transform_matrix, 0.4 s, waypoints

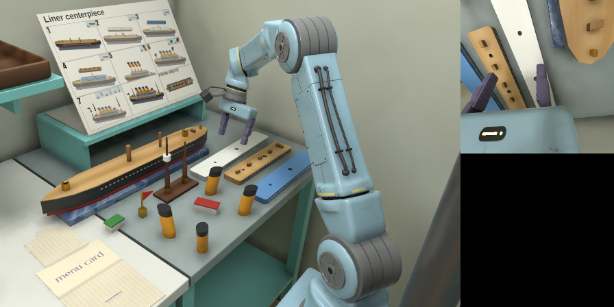R 537 -217 80, 1 36 -93, 100 -7 -1, 69. Camera -53 577 571, 50 -71 -49, -79 -61 6
matrix: 0.073 0.997 0.014 0.537 0.932 -0.073 0.356 -0.217 0.356 -0.013 -0.934 0.080; gripper: 0.069

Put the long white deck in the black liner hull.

matrix: -0.011 1.000 -0.008 0.550 0.921 0.013 0.389 -0.265 0.389 -0.003 -0.921 0.060
